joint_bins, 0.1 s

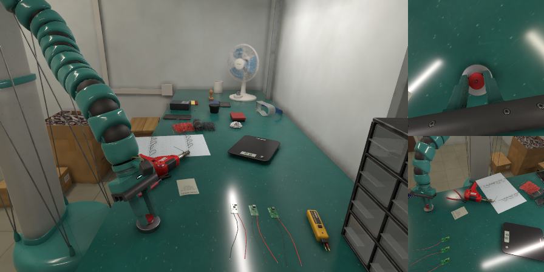R joints 5 16 22 4 -144 18 -22, 621 -601 29, 32 -18 -93, -49 -87 0, 27. Torso joints 795. Camera 761 -1099 446, -1 93 -37, 100 1 1

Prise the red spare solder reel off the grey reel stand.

127 128 129 128 129 128 129 0 128
